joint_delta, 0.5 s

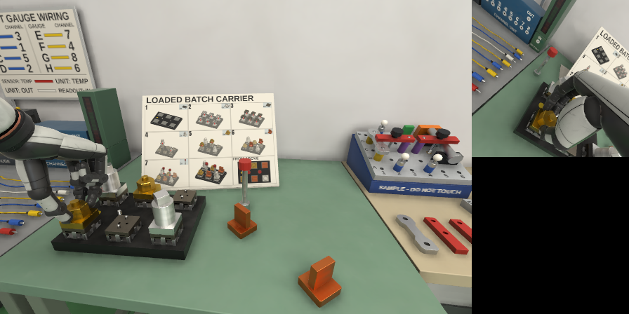R joints 12 -21 134 8 37 -37, 489 -34 909, 0 0 -100, 100 6 0, 30, tips 21 40 176, 33 92 178, 9 92 178, -15 61 79, -31 60 72. Torso joints 362. Base. Camera 160 -420 1180, 91 13 -40, 14 -99 -1

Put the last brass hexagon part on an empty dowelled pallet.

R500500500498502501506t500496500i500504500m500504500r500500500l501500500
